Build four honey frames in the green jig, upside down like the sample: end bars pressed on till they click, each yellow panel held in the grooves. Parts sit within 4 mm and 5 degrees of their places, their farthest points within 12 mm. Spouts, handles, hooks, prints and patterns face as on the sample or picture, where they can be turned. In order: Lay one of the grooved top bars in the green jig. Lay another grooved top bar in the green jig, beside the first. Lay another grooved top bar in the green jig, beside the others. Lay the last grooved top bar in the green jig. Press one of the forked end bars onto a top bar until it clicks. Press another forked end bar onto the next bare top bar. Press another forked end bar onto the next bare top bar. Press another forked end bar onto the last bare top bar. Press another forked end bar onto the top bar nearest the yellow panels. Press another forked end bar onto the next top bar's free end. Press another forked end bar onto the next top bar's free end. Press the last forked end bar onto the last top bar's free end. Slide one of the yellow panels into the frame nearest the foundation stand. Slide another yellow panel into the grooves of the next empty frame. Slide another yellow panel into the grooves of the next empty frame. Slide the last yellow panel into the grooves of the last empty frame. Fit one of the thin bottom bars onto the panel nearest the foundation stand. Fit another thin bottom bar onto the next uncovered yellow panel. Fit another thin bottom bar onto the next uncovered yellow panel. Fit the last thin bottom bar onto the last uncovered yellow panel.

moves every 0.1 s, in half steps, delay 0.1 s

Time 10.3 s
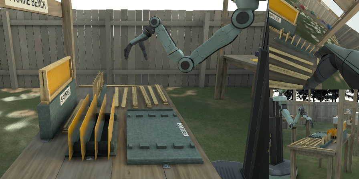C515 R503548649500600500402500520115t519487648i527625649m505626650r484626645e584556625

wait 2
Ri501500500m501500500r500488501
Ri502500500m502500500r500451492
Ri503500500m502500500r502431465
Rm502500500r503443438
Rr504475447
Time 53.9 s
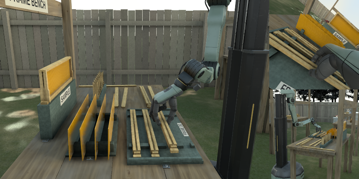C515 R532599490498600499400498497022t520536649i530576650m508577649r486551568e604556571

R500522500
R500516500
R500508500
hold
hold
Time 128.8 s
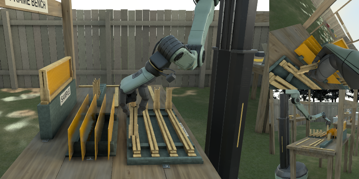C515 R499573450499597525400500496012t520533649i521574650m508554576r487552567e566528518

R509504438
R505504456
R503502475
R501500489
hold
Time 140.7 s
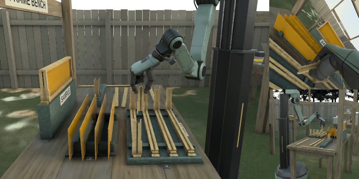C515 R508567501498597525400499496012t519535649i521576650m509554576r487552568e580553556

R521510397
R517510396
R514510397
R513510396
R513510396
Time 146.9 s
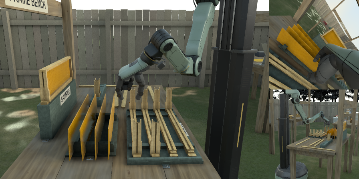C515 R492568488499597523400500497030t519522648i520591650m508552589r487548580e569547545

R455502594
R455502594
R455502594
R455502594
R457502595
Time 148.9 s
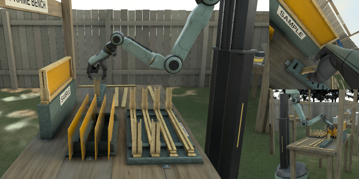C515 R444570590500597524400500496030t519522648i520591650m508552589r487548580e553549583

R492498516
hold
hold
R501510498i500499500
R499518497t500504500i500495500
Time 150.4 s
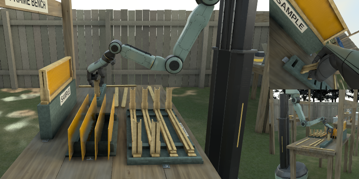C515 R442582594499597525400500496014t520531649i521576651m508552589r487548580e555550584

Rt501508498i502490497m500500498r500500498
Rt501516496i502485495m500500496r500500496
Rt502518495i503484494
Rt501519495i503482494m500500496r500500496
R500498500m500500496r500500497
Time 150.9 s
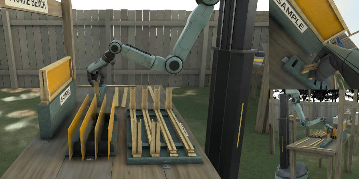C515 R442582594499597525400500496012t520532648i521573650m508553586r487548576e555550584

R500488500m500500496r500500497
R500474500m500500496r500501497
R500454500
R503444497m500500496r500501497
R515456483
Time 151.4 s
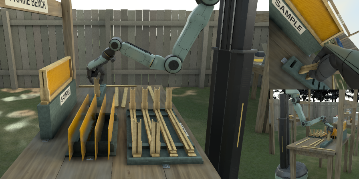C515 R442574594498597525400499496012t519532648i521573650m508553580r487549571e553549584

R526476463t503518495m500501497r500501497
R542490442
R554498426
R560500417r500501499
R563500415
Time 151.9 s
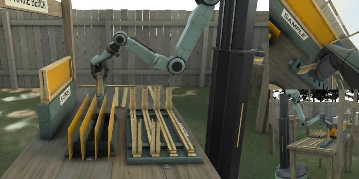C515 R452570579498597525400499496012t520532648i521574650m508554576r487551568e561552578

R563502415
R563502415
R562500412
R564500413
R564502413
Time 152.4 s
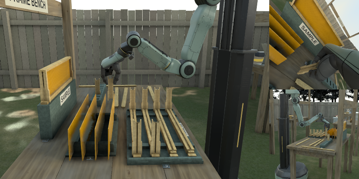C515 R470569555498597525400499496012t520533648i521574650m508554576r487551567e573555573

R562502412
R562502414
R563500415
R562500412
R562500412499498497500
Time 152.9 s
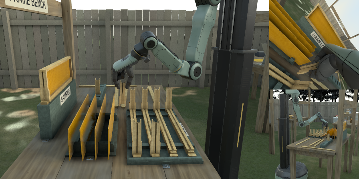C515 R486570534498597525400499497012t520533648i521574650m508554576r487551567e578556569

R562500412
R562500412
R562502414
R558502412
R555502409
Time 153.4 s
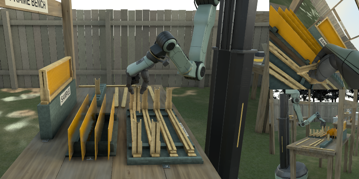C515 R504570509498597525400499496012t520533648i521574650m508554576r487551567e580555560

R553502408
R550502406
R548502405
R545504402
R541506402
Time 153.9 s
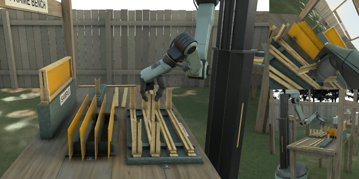C515 R518571483498597525400499496012t520533648i521574650m508554576r487551567e581550545

R537506400
R535506399
R531506398
R526506400
R523506407
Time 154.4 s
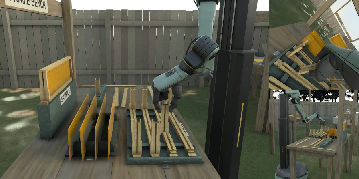C515 R529572455499597526400500496012t520533648i521574650m508554576r487551567e582539525

R517506420
R511504441
R507502466
R501500487
R499500497
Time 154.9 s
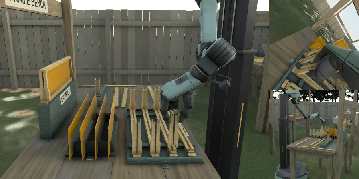C515 R533574436499597526400500496012t520533648i521574650m508554576r487551567e582526510

hold
hold
hold
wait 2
R500504500500502500500
R501510498500504500500
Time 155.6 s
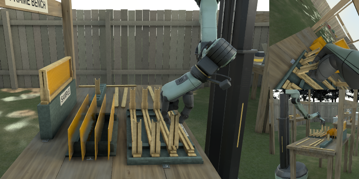C515 R533574435499597525400500496012t520533648i521574650m508554576r487551567e582526510

R501516498
R501518498
R502516501
R502514501
hold
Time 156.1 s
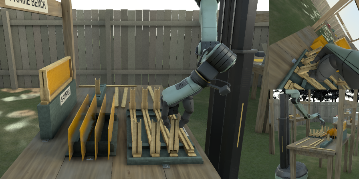C515 R533578435499597525400500497012t520533648i521574650m508554576r487551567e582526510

R500502500
hold
hold
R499506502t503523494i504477492r500500501
R499512502t505537486i507464483m500500501
R500516500t506547479i509455475
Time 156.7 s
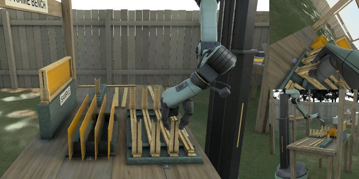C515 R533580435499597525400500497012t520533648i521574650m508554576r487551567e582526510

R500520500m500500499
R502524501t507547478i510454474m500500499
R501528503
Rt508547478r500500499
hold
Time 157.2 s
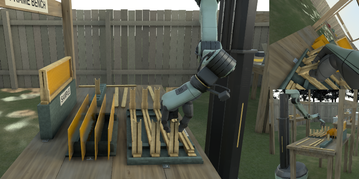C515 R533582434499597524400499498011t518534648i521573650m508554575r487551568e582526509

hold
R501528503
R501532503
R501532503
hold
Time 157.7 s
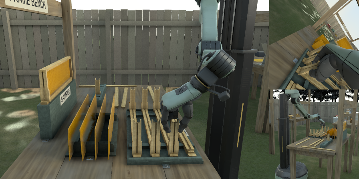C515 R533582435498597524400499498011t518533648i521573650m508554575r487551567e582525509

hold
R501518503t503526492i504475490
R501504503t501500500i500499500m500500501
R500502500503500499500t500499500i500501500
hold
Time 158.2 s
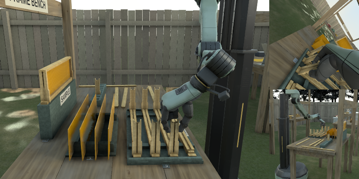C515 R533582435499597524400500498014t518531649i521574650m508554576r487551567e582526510

Rt500501500i500501500
Rt501500500
Rt501497499i500505499r500500501
R500494500t501498500i499507500m500501505r500498506e500492500
R500480500t501500500i499505500m500498510r500497508e500480500
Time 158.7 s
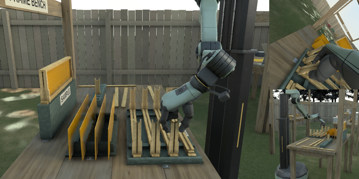C515 R533582435499597525400500498019t518529648i521578650m508555576r487551568e582526510

R500464500t501502500m499500508r500497508e500466500
R501452503m499499507r500499506e500460500
R501450503t500502500m500499505r500500504e500458500
R500454500m500499504e500458500
R499458497e501458498
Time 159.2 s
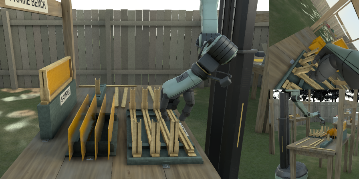C515 R533571435499597525400500498018t519530648i520582650m508552588r487548579e582517510

R500462500r500500501e500460500
R500462500e500460500
R500462500e500460500
R500466500e500460500
R500476500e500462500
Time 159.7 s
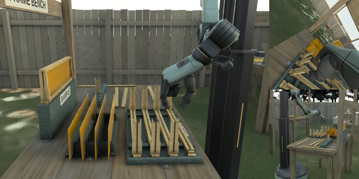C515 R533559435499597525400500498017t519531648i520582650m508552589r487548580e582506510

R500488500e500478500
hold
hold
hold
hold
R494500513t500496500i499504500
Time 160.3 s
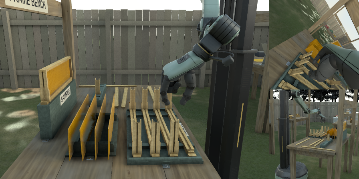C515 R533557435499597525400500498017t519531648i520582650m508552589r487548580e582501510

R486502526t500492500i499507500
R473504549t500492500i499507500
R462504568i500505500
R455506585
R450508594
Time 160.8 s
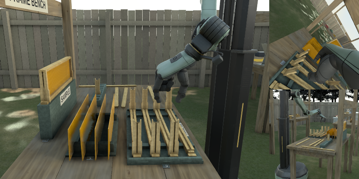C515 R528558445499597525400500498029t519523648i519589650m508553589r487548580e581509519

R450508596
R450508596
R450508596
R448508595
R448506595502498501500
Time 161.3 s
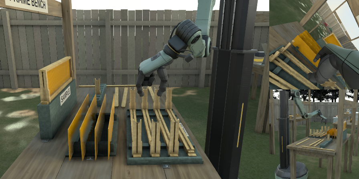C515 R514560471499597524400500498030t519522648i520590650m508553589r487548580e578522539

R450506596
R450508596
R450508596
R450508596
R448508595
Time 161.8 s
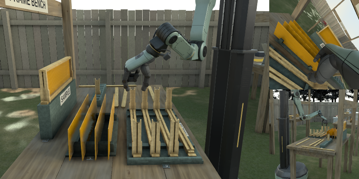C515 R500562498499597525400500497030t519522648i520590650m508553589r487548580e579528557

R448508595500500500500
R450506596
R450506594
R450508594
R448506595
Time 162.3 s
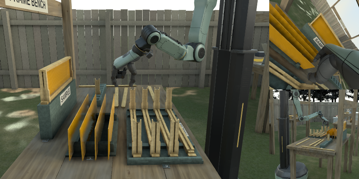C515 R486564525500597524400501496030t519522648i520590650m508553589r487548580e580531569

R450506596
R450506596
R449508593
R449508593501498503500
R448506595
